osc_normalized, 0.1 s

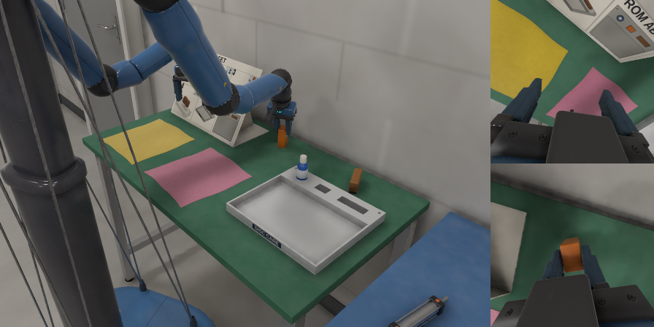R 642 -314 69, 29 1 -96, 3 -100 0, 32. L 532 -3 183, 0 0 -100, 0 -100 0, 94. Base. Camera -649 -714 766, 78 33 -53, 39 -92 -1

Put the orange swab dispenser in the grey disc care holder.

[0.000, 0.000, 0.000, 0.000, 0.000, 0.000, 0.59, 0.000, 0.000, 0.000, 0.000, 0.000, 0.000, -1.00, 0.000, 0.000, 0.000]
